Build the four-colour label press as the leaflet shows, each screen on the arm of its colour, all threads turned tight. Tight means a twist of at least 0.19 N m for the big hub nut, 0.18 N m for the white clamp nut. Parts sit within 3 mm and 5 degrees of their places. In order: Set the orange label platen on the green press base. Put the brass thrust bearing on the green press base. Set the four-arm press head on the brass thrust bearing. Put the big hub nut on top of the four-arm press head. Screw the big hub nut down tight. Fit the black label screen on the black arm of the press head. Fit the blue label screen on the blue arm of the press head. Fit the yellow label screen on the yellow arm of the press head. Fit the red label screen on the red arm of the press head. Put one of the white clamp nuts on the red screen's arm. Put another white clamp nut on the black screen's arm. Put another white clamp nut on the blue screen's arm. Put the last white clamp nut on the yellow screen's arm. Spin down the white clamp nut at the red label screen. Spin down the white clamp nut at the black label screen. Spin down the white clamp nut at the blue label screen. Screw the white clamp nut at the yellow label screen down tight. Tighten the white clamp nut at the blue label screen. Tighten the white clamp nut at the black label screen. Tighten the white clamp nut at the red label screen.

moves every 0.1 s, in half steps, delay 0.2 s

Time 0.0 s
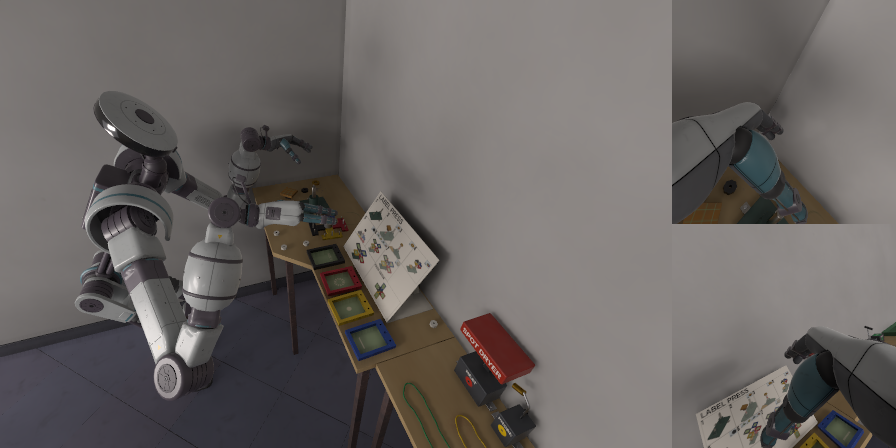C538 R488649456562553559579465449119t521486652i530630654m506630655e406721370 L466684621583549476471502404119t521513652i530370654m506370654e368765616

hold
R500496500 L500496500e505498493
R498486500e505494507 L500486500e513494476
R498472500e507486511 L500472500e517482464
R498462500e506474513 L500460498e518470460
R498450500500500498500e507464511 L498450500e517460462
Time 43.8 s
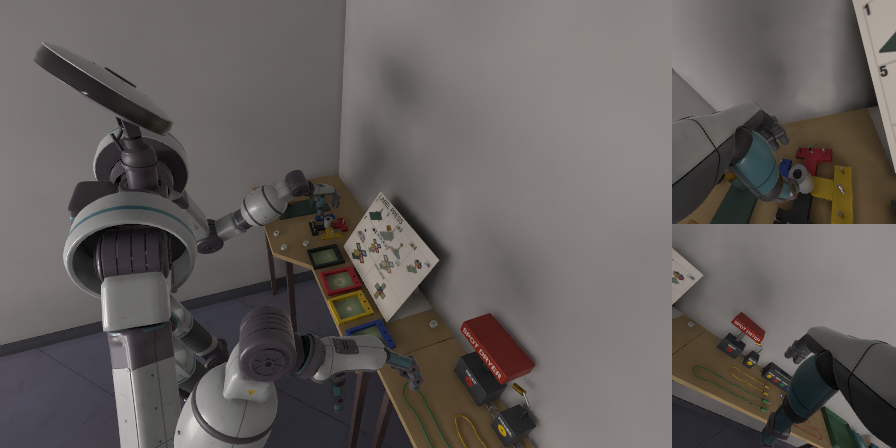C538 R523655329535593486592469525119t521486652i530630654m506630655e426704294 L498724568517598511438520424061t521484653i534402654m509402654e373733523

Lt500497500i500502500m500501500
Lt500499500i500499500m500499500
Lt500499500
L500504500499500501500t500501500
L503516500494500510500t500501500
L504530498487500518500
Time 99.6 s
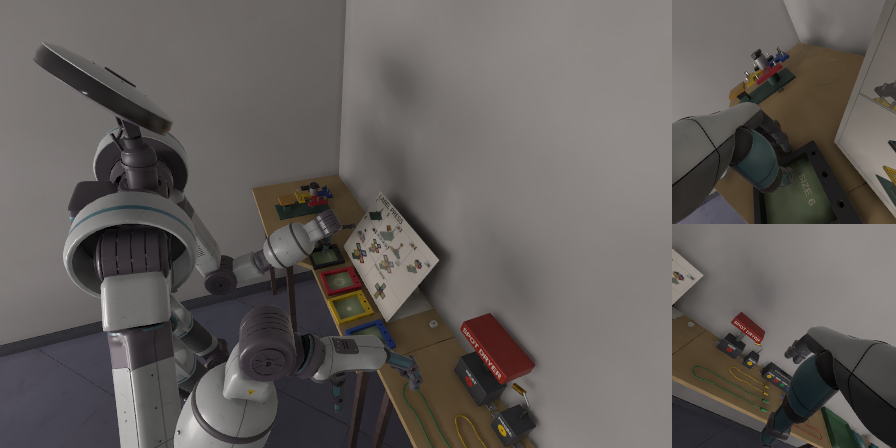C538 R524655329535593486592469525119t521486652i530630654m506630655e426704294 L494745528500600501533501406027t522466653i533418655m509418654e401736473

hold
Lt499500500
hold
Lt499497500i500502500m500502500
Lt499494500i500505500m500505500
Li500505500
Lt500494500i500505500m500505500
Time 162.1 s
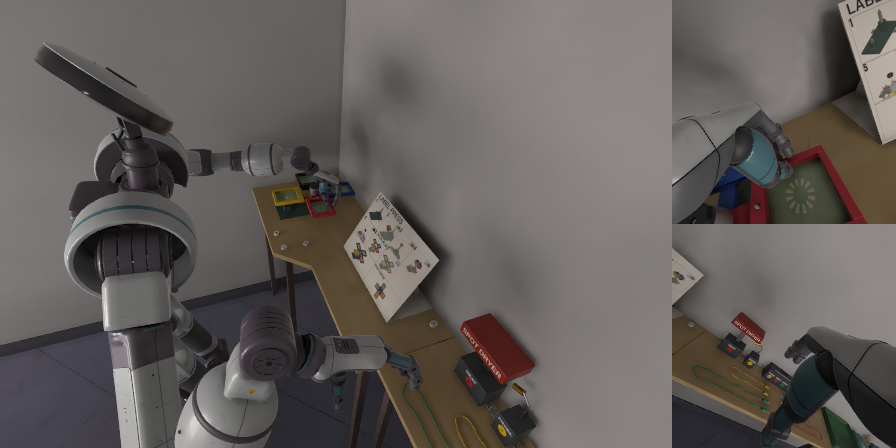C538 R524655329535593486592469525119t521486652i530630654m506630655e426704294 L501725582508598482406502466006t520456653i534431654m508430654e357680582

L500510500500500500500
L499506501499500499500
L499502501497500497500
hold
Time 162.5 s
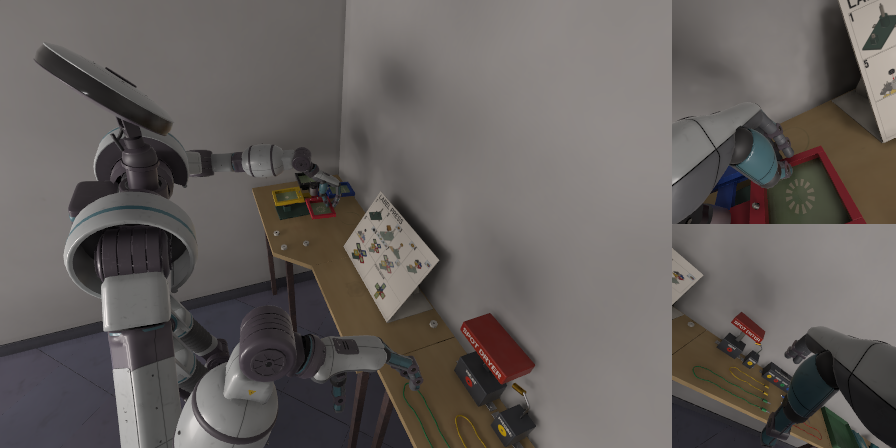C538 R524655329535593486592469525119t521486652i530630654m506630655e426704294 L501726582508598481406501466006t520456653i534431654m508430654e357680582

hold
hold
Lt505471489
hold
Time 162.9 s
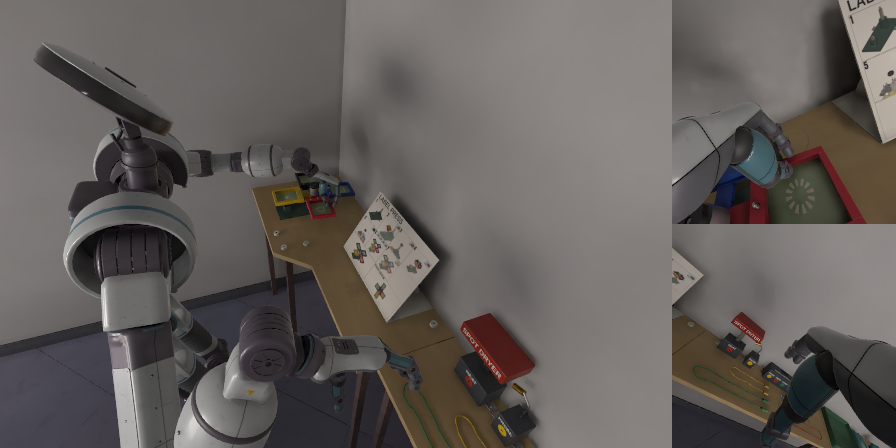C538 R524655329535593486592469525119t521486652i530630654m506630655e426704294 L501726582508598481406501466006t520456653i534431654m508430654e357680582

hold
Lt502485495i499506498m500509496
Lt499500500i500501500m500501500
Lt500501500i500499500m500499500
hold
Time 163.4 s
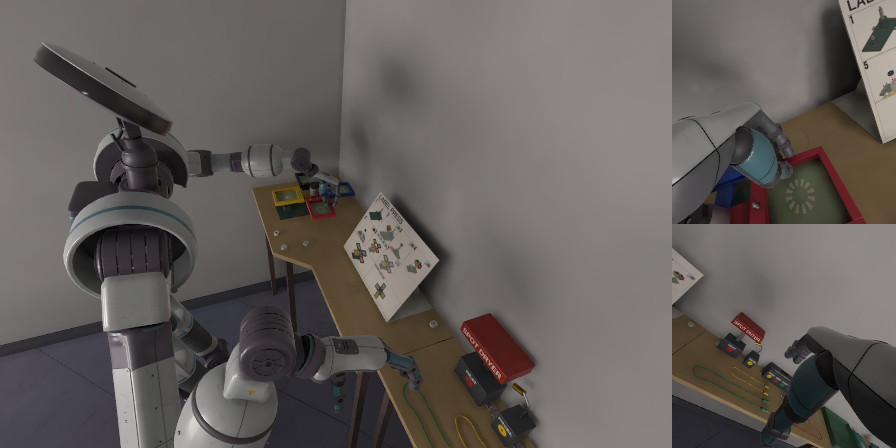C538 R524655329535593486592469525119t521486652i530630654m506630655e426704294 L501726582508598481406501466007t520457653i534430654m509429655e357680582

Lt500500499i500499500m500499500
Lt500501500i500499500
Lt500504500i500495500m499495500
Lt501508500i500491500m500491499
Lt501508500
Lt501507500i499496500m501497500
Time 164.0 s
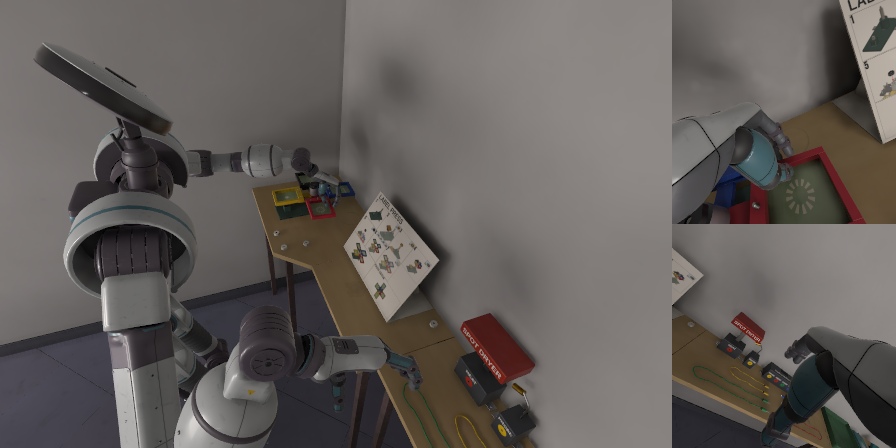C538 R524655329535593486592469525119t521486652i530630654m506630655e426704294 L501726583508598480406501466014t520460653i534426654m508425655e357680582

hold
hold
L500496500t501502501
L500484500t501501501
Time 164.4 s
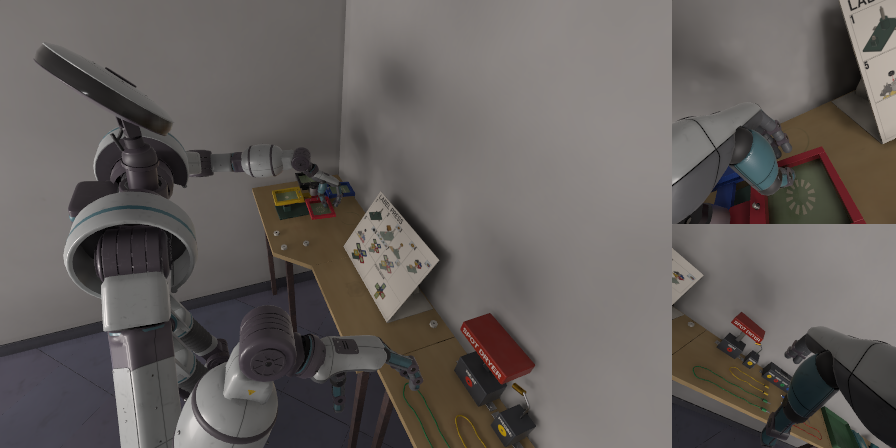C538 R524655329535593486592469525119t521486652i530630654m506630655e426704294 L501726583508598480406501466026t521466652i533420654m509420654e357680582

L500466500
L500448500t500498500
L500450500t499497500
L500472500
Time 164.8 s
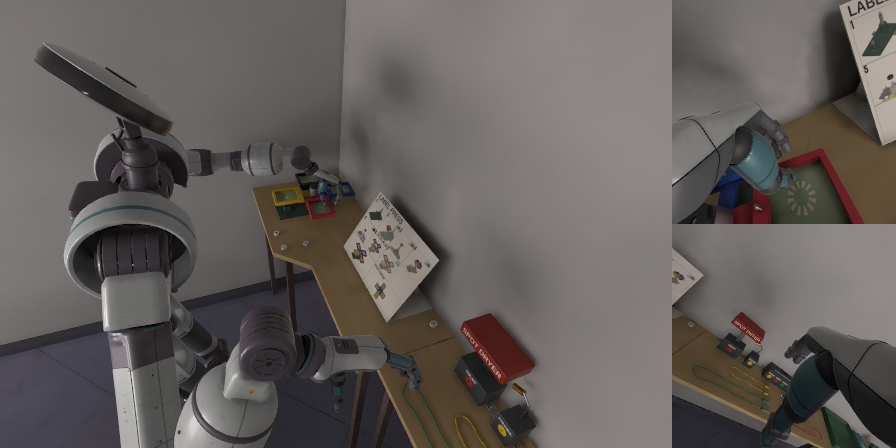C538 R524655329535593486592469525119t521486652i530630654m506630655e426704294 L501720583508598480406501466027t522467653i533420654m509420654e357678583

L500494500
Lt500499500
hold
hold
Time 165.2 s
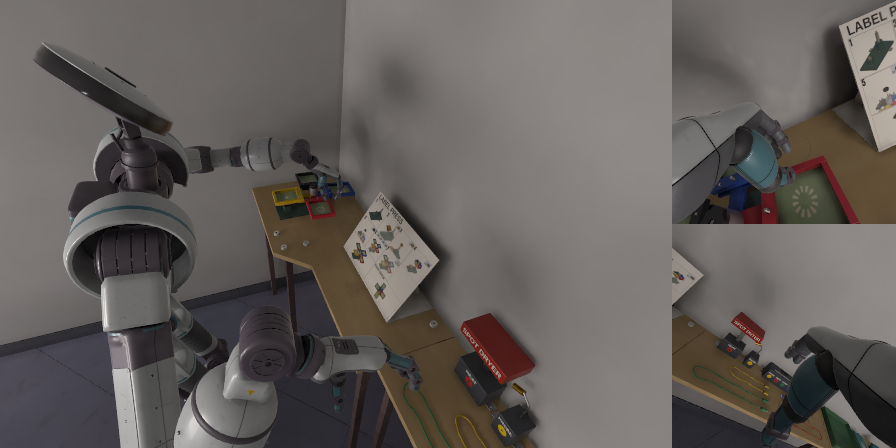C538 R524655329535593486592469525119t521486652i530630654m506630655e426704294 L501717583508598480406501466024t521465653i533420654m509420654e357677584

L487500475508498497500t500502500i500498500m500498500
L472500451518498492500t500505500i500494500m500494500
L456502423528498487500t500506500
L448502411530498484500t500504500
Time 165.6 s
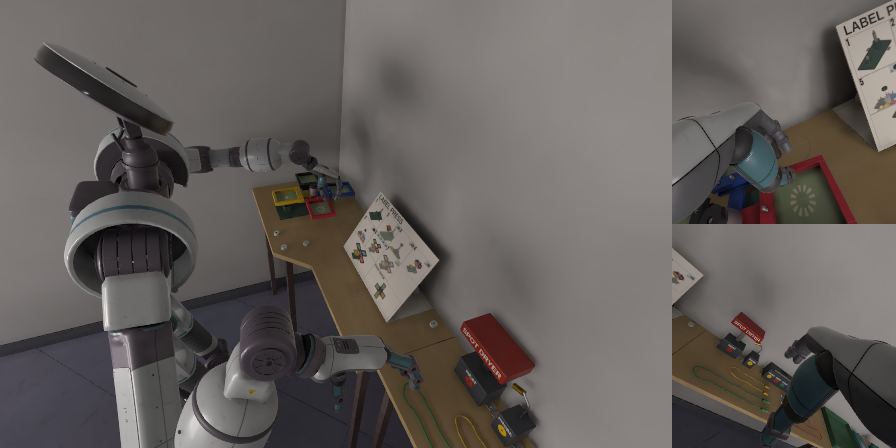C538 R524655329535593486592469525119t521486652i530630654m506630655e426704294 L499717578511598486406505465028t521466653i533418654m509417654e353676584

L443508398526498486500
L443512398521498489500
L446516398512498495500
L448520402
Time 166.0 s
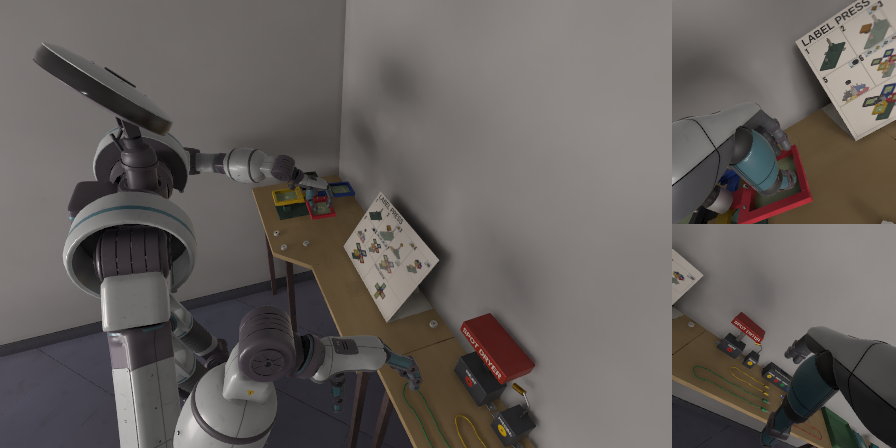C538 R523655329535593486592469525119t521486652i530630654m506630655e426704294 L488718559521598505408521466036t521470653i533414654m509414654e341679581

L448528405502500504500e485530478
L451538414500500506500e489532477
L462546434500500506500
L478546459502500504500
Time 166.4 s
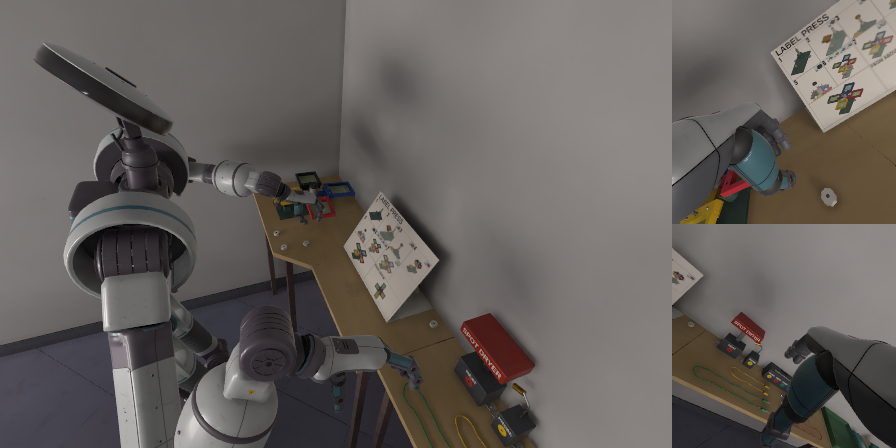C538 R524655329535593486592469525119t521486652i530630654m506630655e426704294 L478723540520598508408522466036t521470653i533414654m509414654e337686576

L490532481503500503500
hold
L500504500
hold
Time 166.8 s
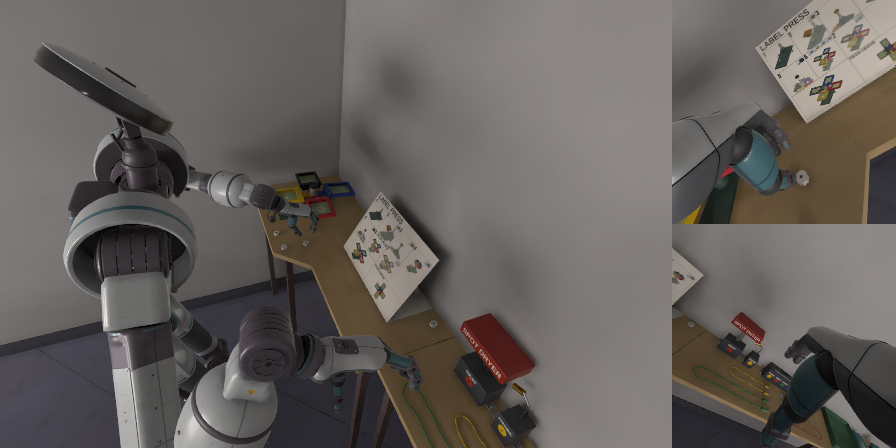C538 R524655329535593486592469525119t521486652i530630654m506630655e426704294 L475730534519598510408521466036t521470653i533414654m509414654e336691572

hold
hold
L501524501494500513500
L502550504487500526500
L503562503486500528500
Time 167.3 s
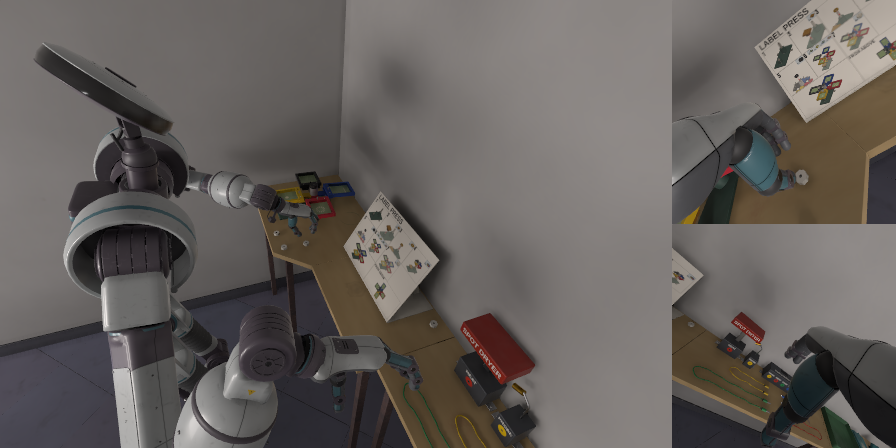C538 R524655329535593486592469525119t521486652i530630654m506630655e426704294 L474730534518598509408520466036t521470653i533414654m509414654e337691572

L503558503489500522500
L500548500
L499532501
L499518499
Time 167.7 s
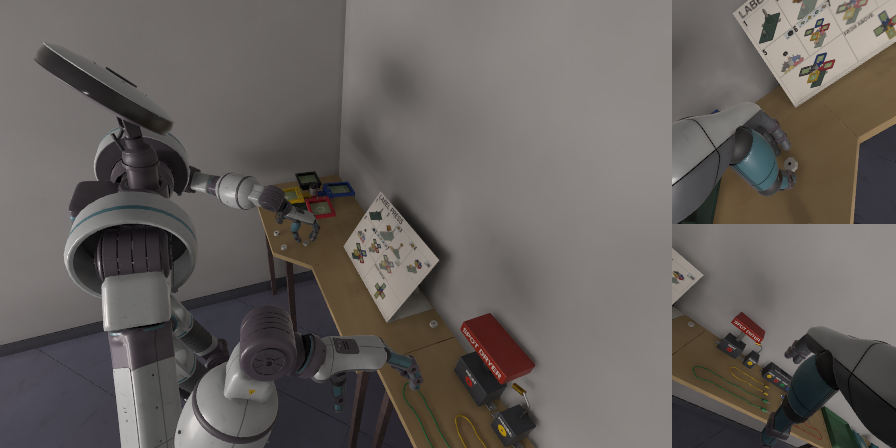C538 R524655329535593486592469525119t521486652i530630654m506630655e426704294 L474744535500600500406500465036t521470653i533414654m509414654e343694571

L500506500
hold
hold
hold
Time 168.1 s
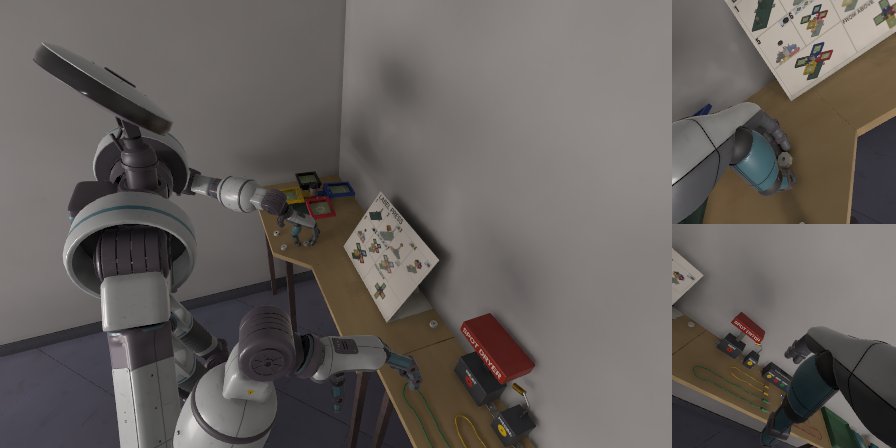C538 R523655329535593486592469525119t521486652i530630654m506630655e426704294 L474746535500600500406500465036t521470653i533414654m509414654e342695571

hold
L500504500t501500500
hold
hold
L500506500
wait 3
L503504500t501497500i500502500m500503500
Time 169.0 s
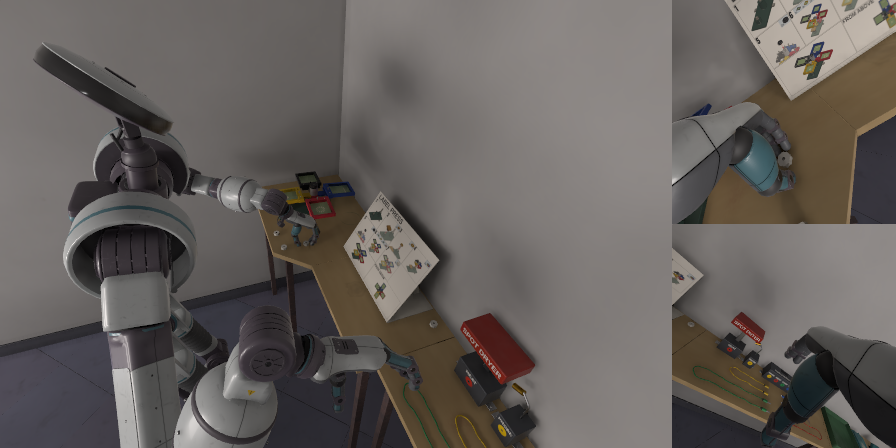C538 R523655329535593486592469525119t521486652i530630654m506630655e426704294 L474746535500600500406500465036t521470653i533414654m509414654e342695571

L504502501t500493500i500506500m500507500
Lt500489500i500509500m500510500
Lt500493500i500504500m500505500
Lt500495500i500504500m500504500
Lt501495499i500501500m500502499
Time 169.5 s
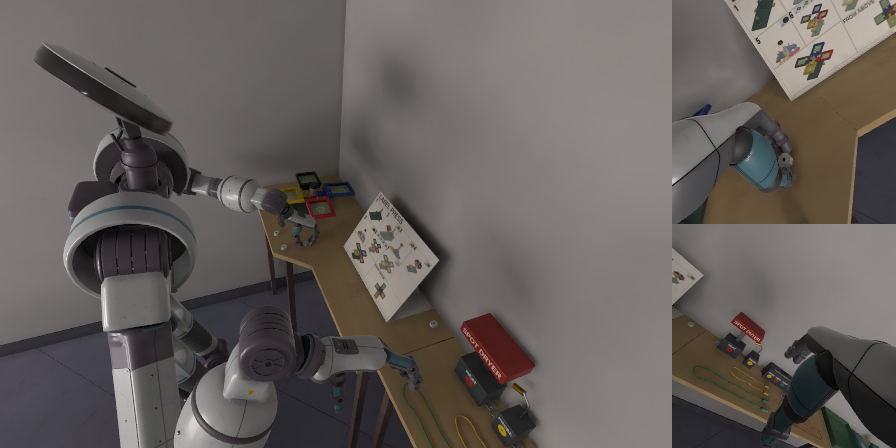C538 R523655329535593486592469525119t521486652i530630654m506630655e426704294 L474746535500600500406500465022t521464654i533422654m509422655e343695571

L501504501t502484495i499506498m500507497
L501502501t503475491i499510496m499511495
L501496501
L500490500t502478493i498511497m499512495
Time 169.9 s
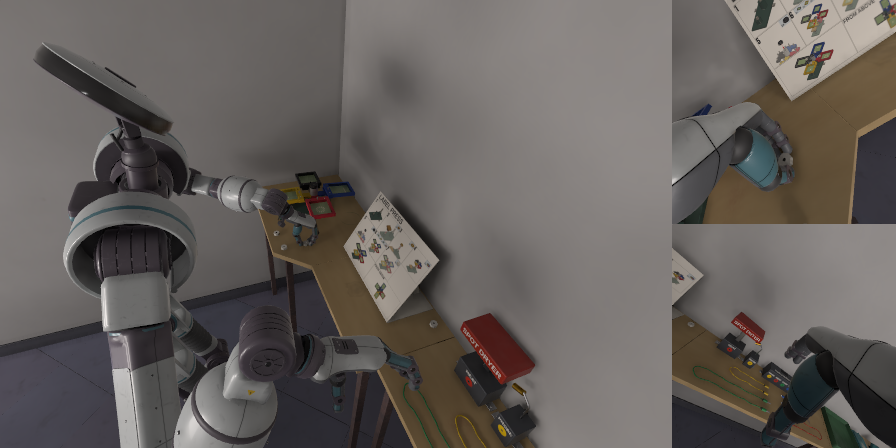C538 R523655329535593486592469525119t521486652i530630654m506630655e426704294 L475746535500600500406500465017t522461653i534423654m509424654e342695571

L500480500500500500500i498513496
L500474500i497514496m500508497e506488511
L500468500t502481494e508486512
L500470500t501487496i497512497m500504499e506488511
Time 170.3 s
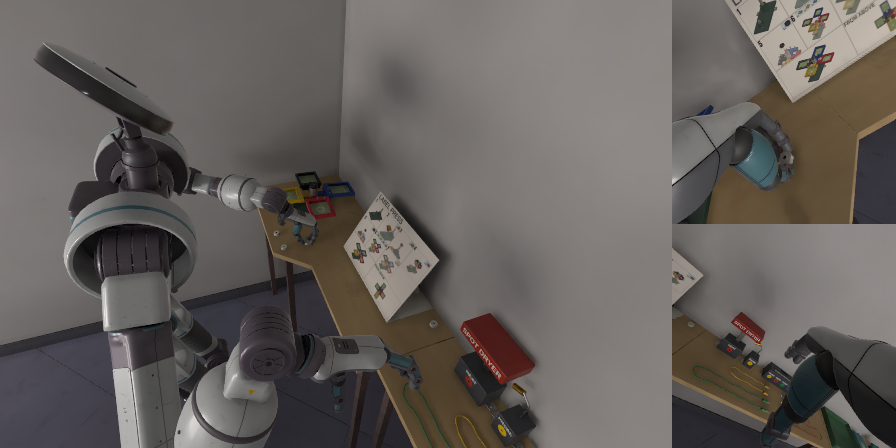C538 R524655329535593486592469525119t521486652i530630654m506630655e426704294 L475742535500600500406500465014t522459652i535421654m508427653e343694572

L500480500t501490497i498510497m500502499e504492504
L501492501
Lt500491498i498509497
L500502500m501502499
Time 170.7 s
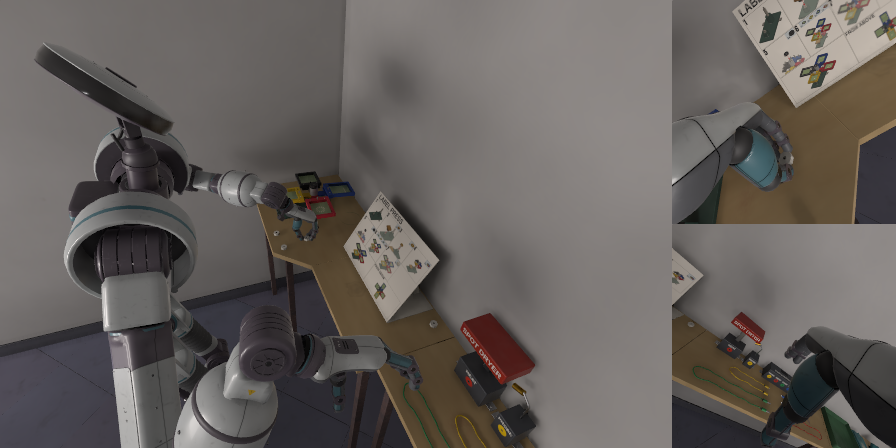C538 R524655329535593486592469525119t521486652i530630654m506630655e426704294 L475738535500600500406500465015t521460652i534422655m508427653e344692573

Lt501489497
hold
hold
L500476503503494497500
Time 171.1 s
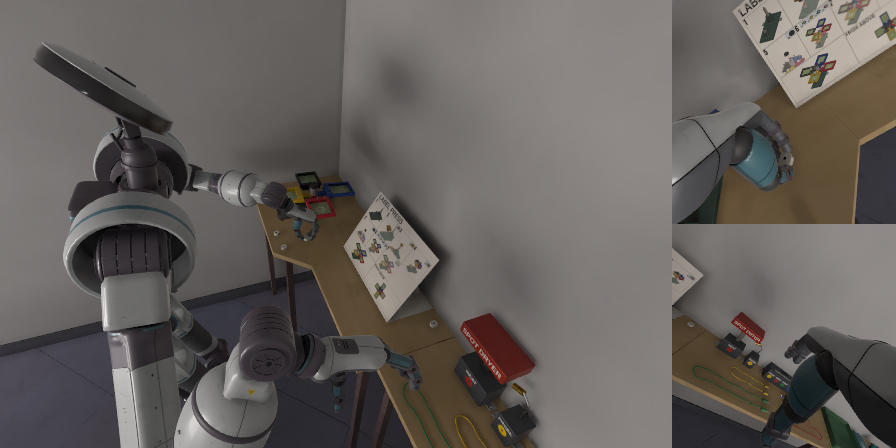C538 R524655329535593486592469525119t521486652i530630654m506630655e426704294 L475738535500600500406500465016t520460653i534422654m509426653e344692573

L501450511504488493500
L503430532508482488500t502486496i498509497m500504499
L506426553510478485500t503486496i498510497
L511432574509476484500t503485496
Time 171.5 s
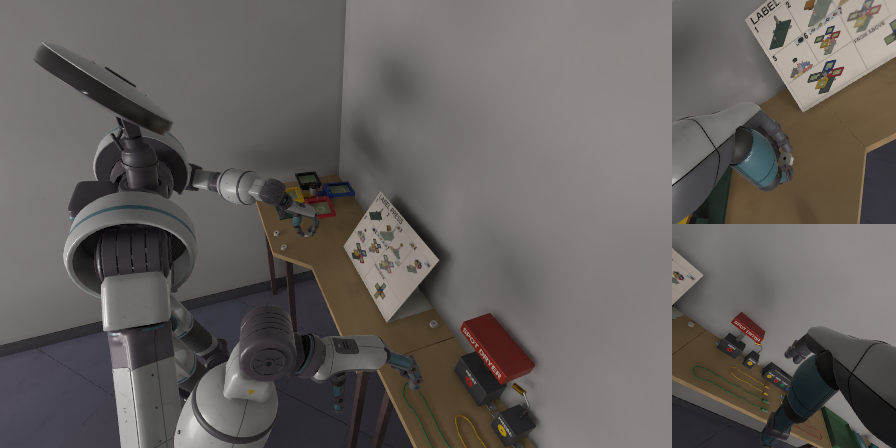C538 R524655329535593486592469525119t521486652i530630654m506630655e426704294 L475730538505600503409505458016t520460653i534422654m509426653e343691574

L514446590508476485500e487470518
L516462600504476490500e491470519
L517470604498476496500
L520480606495476503500t502487496
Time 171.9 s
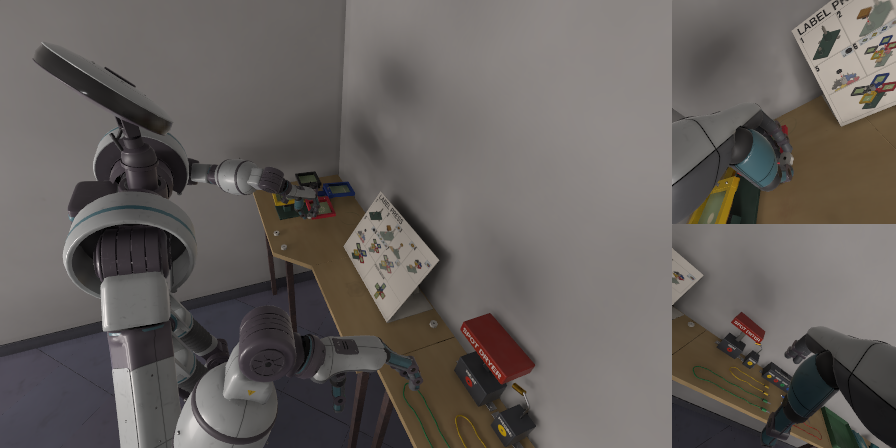C538 R524655329535593486592469525119t521486652i530630654m506630655e426704294 L478718556513599509419516444015t521460653i534422654m509426653e341685577

L522484608492476509500
L523494606489476512500m500503499
L522502602488478513500
L518510585491482513500
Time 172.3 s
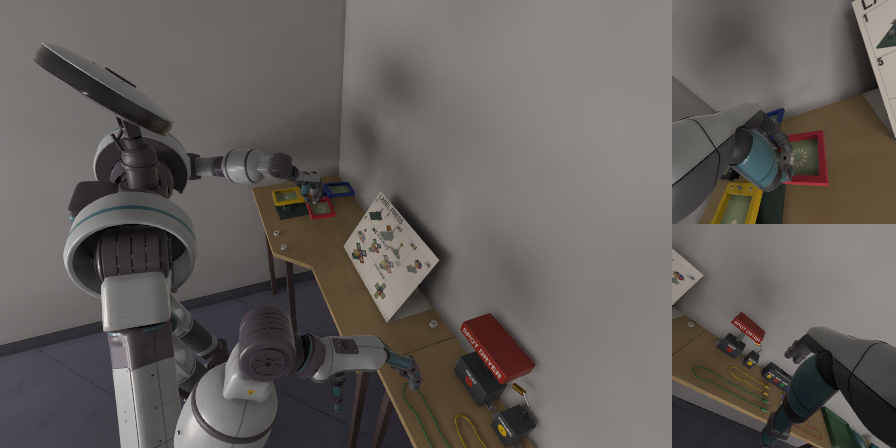C538 R524655329535593486592469525119t521486652i530630654m506630655e426704294 L481714578507600505429509430016t521460653i534422654m509426654e346683580

L512514562495486509500
L506512532499492504500
hold
L499500501
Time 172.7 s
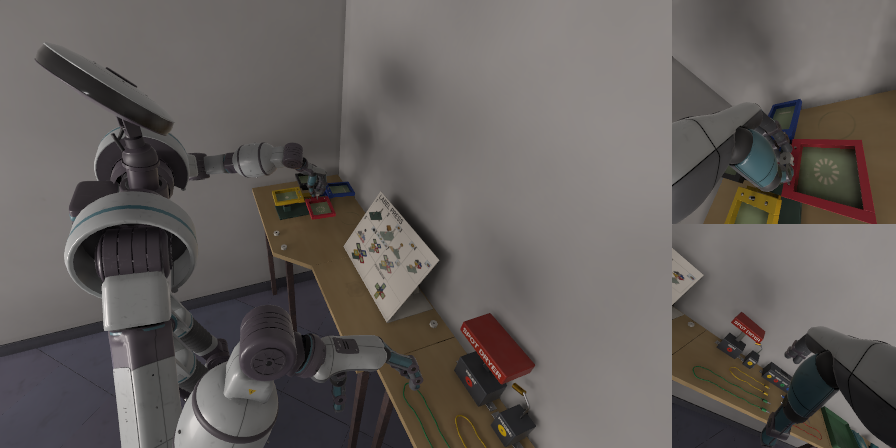C538 R524655329535593486592469525119t521486652i530630654m506630655e426704294 L484717591500600499436500423016t521460653i534422654m509426654e352684580

hold
hold
hold
L500508500500498500500
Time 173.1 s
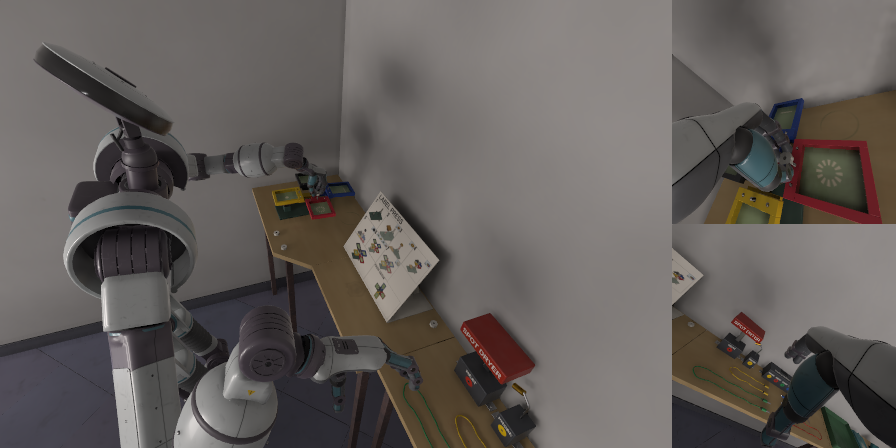C538 R524655329535593486592469525119t521486652i530630654m506630655e426704294 L484717591500600500436500423016t521460653i534422654m509426654e352684580

L499516499e500500500
L500518497t503488497
L500512500
L500508500
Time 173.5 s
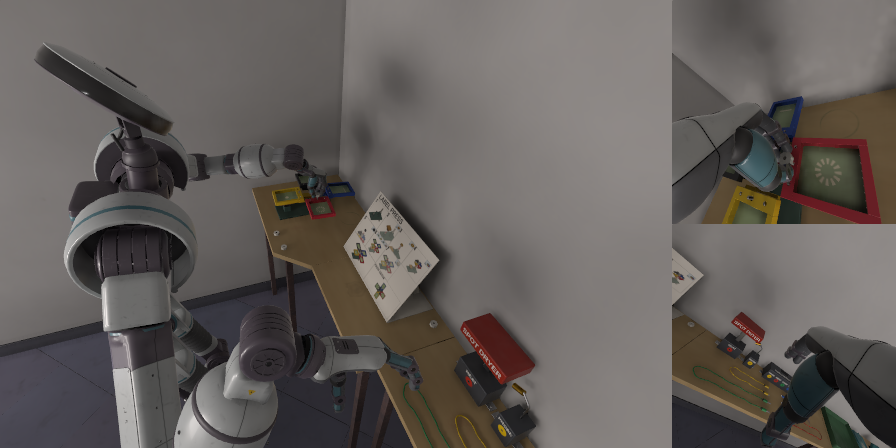C538 R524655329535593486592469525119t521486652i530630654m506630655e426704294 L484719591500600500437500423015t521460653i534422654m509426654e352684580

hold
hold
hold
Lm500501500
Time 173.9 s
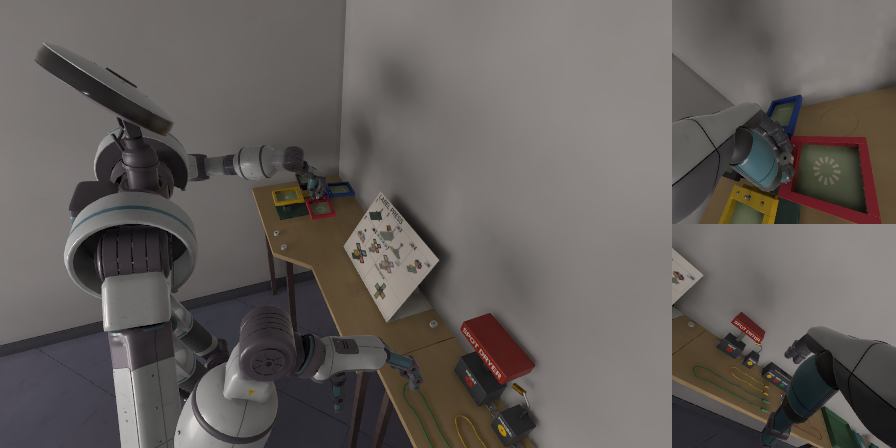C538 R524655329535593486592469525119t521486652i530630654m506630655e426704294 L484720591500600500437500423016t521460653i534422654m509427653e352684580

hold
hold
L500504500
L500508500t502489497i498510497
L500510500
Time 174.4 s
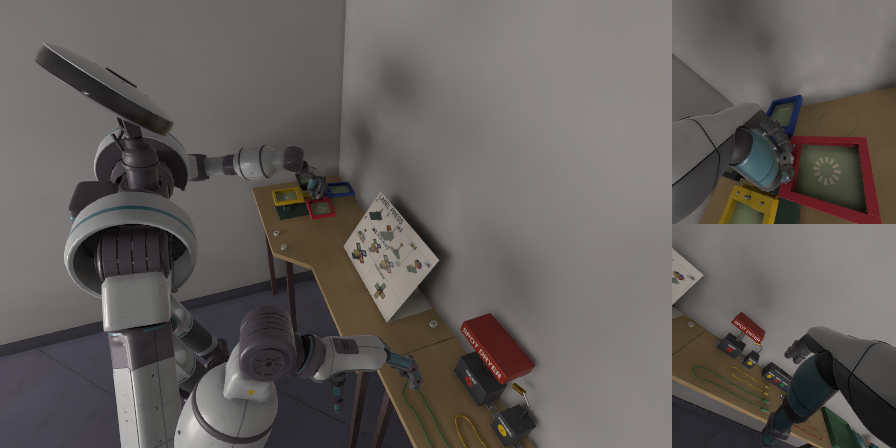C538 R524655329535593486592469525119t521486652i530630654m506630655e426704294 L484720591500600500437500423016t521460653i534422654m509427654e352684579

L500508500
hold
L499506501
L499506501500500503500
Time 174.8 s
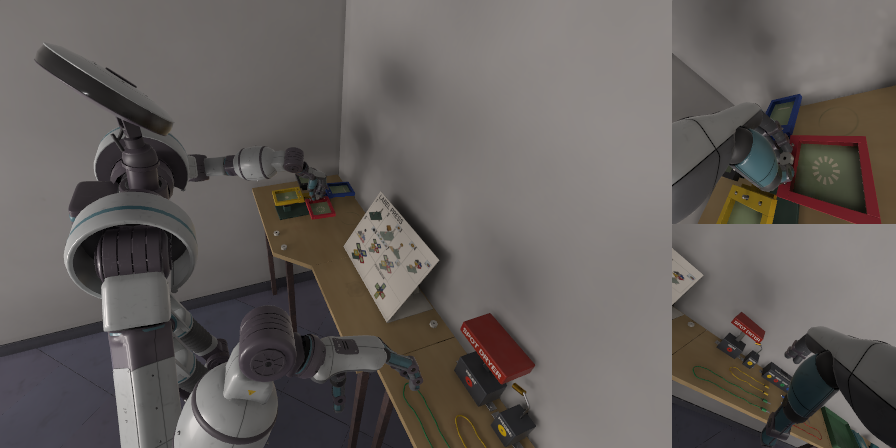C538 R523655329535593486592469525119t521486652i530630654m506630655e426704294 L484721591501600500437501423016t521460653i534422654m509427654e352685579

hold
hold
hold
L499506501499542501500
